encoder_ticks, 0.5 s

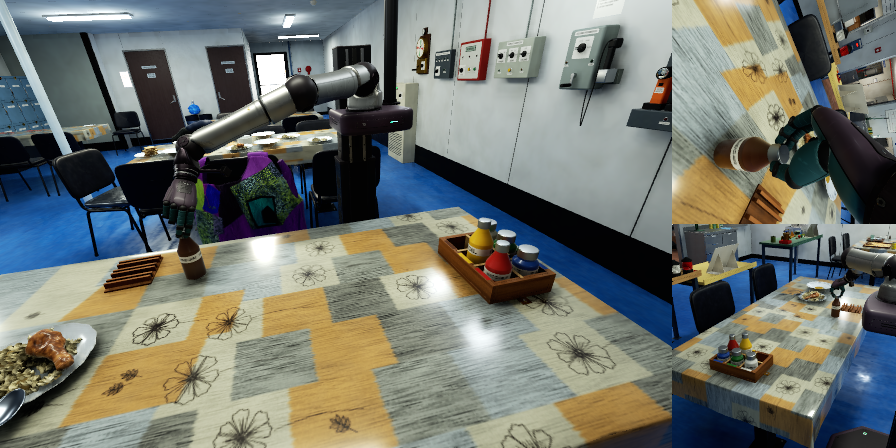R joints 48 93 -64 41 -62 -62 56, 436 -636 900, 7 -38 -92, 99 17 0, 22, tips 16 26 124, 23 63 125, 6 62 126, -10 40 62, -21 40 56. Torso joints 822. Base. Camera 1243 -358 1256, -88 16 -44, 21 98 -6
2595,3110,1325,2519,1341,1342,2683,22,16,26,124,23,63,125,6,62,126,-10,40,62,-21,40,56,822,0,0,2048

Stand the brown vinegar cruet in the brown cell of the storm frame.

2573,3069,1297,2559,1336,1304,2700,6,18,54,114,21,49,120,5,46,119,-10,40,58,-21,40,53,822,0,0,2048
